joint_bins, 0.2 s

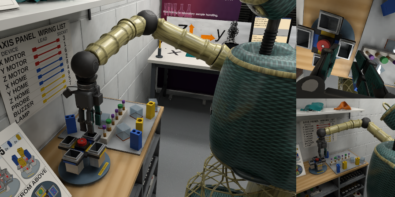R joints 112 1 80 89 -68 -81 88, 635 275 160, 0 0 -100, -6 -100 0, 42. Torso joints 492. Camera 276 907 653, 20 -86 -48, -97 -24 3

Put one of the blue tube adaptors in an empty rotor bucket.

132 137 127 153 129 135 152 95 128
